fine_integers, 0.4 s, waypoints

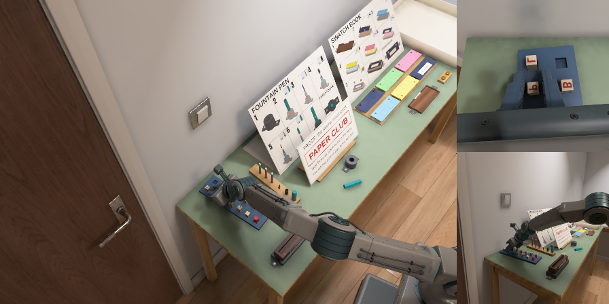R 858 -1 34, 67 -10 -74, -16 -99 0, 23. Base. Camera 350 627 1389, 33 -48 -81, -88 -47 -7
85796,-123,3393,28678,-2270,11180,2275,0,0,0

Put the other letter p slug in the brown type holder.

85797,-113,3371,28642,-2278,11307,0,4,-1,0
